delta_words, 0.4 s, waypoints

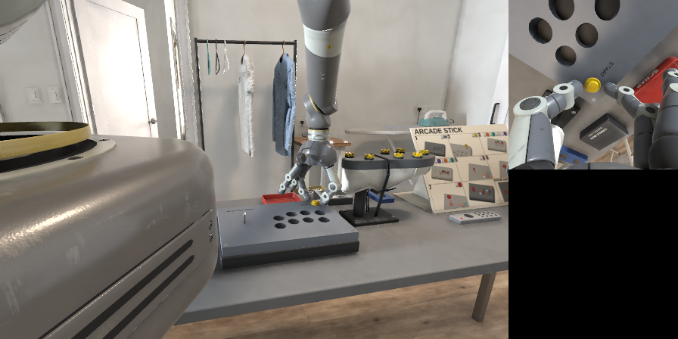R 181 291 730, 0 100 0, -72 0 70, 31, tips 0 -29 176, 30 107 171, 0 26 178, -30 107 171. Base. Camera 377, 0 27 96, 100 2 0

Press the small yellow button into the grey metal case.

R left 15 up 13 away 16 tipaway 3 tipleft 3 open 2t500500500i500517487m500500500r500517487
